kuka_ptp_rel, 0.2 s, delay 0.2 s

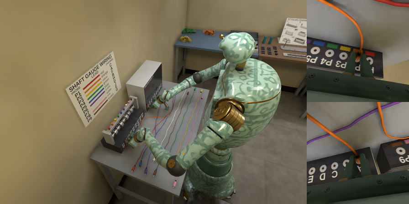R joints 49 16 -72 80 33 -77 90, 573 -68 45, 65 2 -76, -1 100 2, 13. L joints 41 45 -59 88 40 -58 66, 572 296 43, 64 1 -77, 0 100 1, 13. Torso joints 424. Base. Camera 119 799 1014, 32 -65 -68, -92 -40 -5

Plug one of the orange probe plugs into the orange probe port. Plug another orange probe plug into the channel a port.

R: PTP_REL {A1 0.11, A2 -0.04, A3 -0.03, A4 -0.42, A5 0.05, A6 0.82, A7 -0.52}
R: GRIP(22.7)
L: PTP_REL {A1 0.17, A2 -0.23, A3 -0.06, A4 -0.46, A5 0.14, A6 0.13, A7 -0.27}
L: GRIP(27.7)
SET_base({forward -0.4, left 0.0, turn_left 0.02})
